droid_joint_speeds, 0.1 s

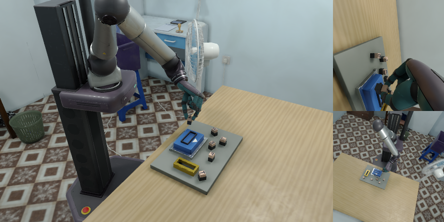R joints 49 43 66 133 66 -74 -100, 445 -87 861, -3 -64 -77, 100 -5 0, 4, tips 15 33 124, 16 58 126, 7 44 65, -10 41 57, -21 40 52. Torso joints 606. Camera 566 -907 1424, -21 81 -54, 97 24 -2

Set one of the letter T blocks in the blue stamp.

[1.33, -0.07, 0.16, 0.24, -1.39, 1.49, -0.57, 1.00, 0.000, 0.000, 0.000, 0.000, 0.000, 0.000, 0.000, 0.011, -0.017, -0.009, 0.008, -0.007, 0.000, 0.000, 0.000, -0.005]
